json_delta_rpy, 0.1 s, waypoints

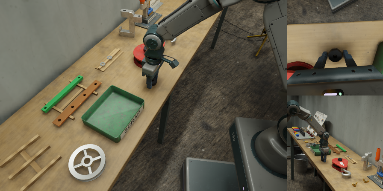R 490 -282 15, 0 -1 -100, 34 94 -1, 50. Camera 465 313 639, 7 -63 -77, -99 -12 1

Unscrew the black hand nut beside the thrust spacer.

{"arm": {"position": {"x": 2.0, "y": -11.1, "z": 39.8}, "rotation": {"roll": 0.5, "pitch": -0.1, "yaw": -11.2}}}
